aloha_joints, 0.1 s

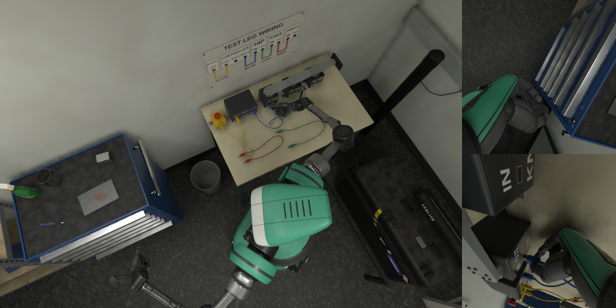R joints 107 109 -129 80 -29 44 -94, 392 -600 45, 89 45 -5, -2 -7 -100, 1, tips 17 35 124, 16 58 125, 7 45 62, -10 43 56, -22 42 51. L joints 12 72 11 96 82 -80 125, 518 458 194, 64 -63 -45, 6 -54 84, 13, tips 15 -27 124, 15 -67 125, 6 -43 74, -10 -40 66, -22 -39 60. Torso joints 274. Base. Camera 75 167 1620, 22 -23 -95, -84 -54 -6
[0.214, 1.260, 0.192, 1.679, 1.435, -1.401, 2.188, 0.13, 0.015, -0.027, 0.124, 0.015, -0.067, 0.125, 0.006, -0.043, 0.074, -0.010, -0.040, 0.066, -0.022, -0.039, 0.060, 1.871, 1.897, -2.248, 1.395, -0.503, 0.770, -1.649, 0.01, 0.017, 0.035, 0.124, 0.016, 0.058, 0.125, 0.007, 0.045, 0.062, -0.010, 0.043, 0.056, -0.022, 0.042, 0.051, 0.274, 0.000, 0.000, 0.000]

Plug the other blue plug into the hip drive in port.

[0.218, 1.261, 0.188, 1.678, 1.435, -1.400, 2.189, 0.13, 0.015, -0.027, 0.124, 0.015, -0.066, 0.125, 0.006, -0.044, 0.074, -0.010, -0.040, 0.066, -0.021, -0.039, 0.060, 1.874, 1.894, -2.251, 1.392, -0.500, 0.769, -1.650, 0.00, 0.019, 0.052, 0.118, 0.019, 0.041, 0.119, 0.007, 0.045, 0.063, -0.010, 0.044, 0.056, -0.021, 0.041, 0.051, 0.274, 0.000, 0.000, 0.000]
